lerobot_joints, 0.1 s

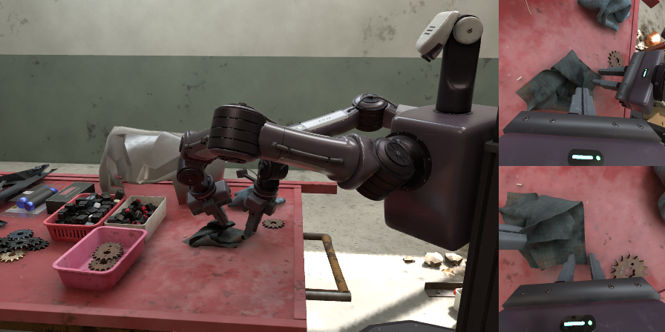R joints 98 -19 -106 63 -66 0 152, 502 201 15, 28 14 -95, 37 -93 -3, 26. L joints -48 118 33 97 -42 39 95, 516 290 68, 11 -53 -84, -61 -70 37, 2. Torso joints 364. Camera -409 958 587, 73 -61 -30, -64 -77 0
{"right_j1.pos": 97.7, "right_j2.pos": -18.7, "right_j3.pos": -106.4, "right_j4.pos": 62.9, "right_j5.pos": -66.0, "right_j6.pos": -0.4, "right_j7.pos": 152.3, "right_grip.pos": 24, "left_j1.pos": -48.3, "left_j2.pos": 118.3, "left_j3.pos": 32.7, "left_j4.pos": 96.6, "left_j5.pos": -41.9, "left_j6.pos": 39.1, "left_j7.pos": 95.2, "left_grip.pos": 1, "t1.pos": 364.2}

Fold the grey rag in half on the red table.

{"right_j1.pos": 97.5, "right_j2.pos": -19.0, "right_j3.pos": -106.6, "right_j4.pos": 62.4, "right_j5.pos": -66.1, "right_j6.pos": -0.2, "right_j7.pos": 152.1, "right_grip.pos": 24, "left_j1.pos": -48.4, "left_j2.pos": 118.4, "left_j3.pos": 32.7, "left_j4.pos": 96.5, "left_j5.pos": -41.8, "left_j6.pos": 39.3, "left_j7.pos": 95.2, "left_grip.pos": 0, "t1.pos": 363.9}
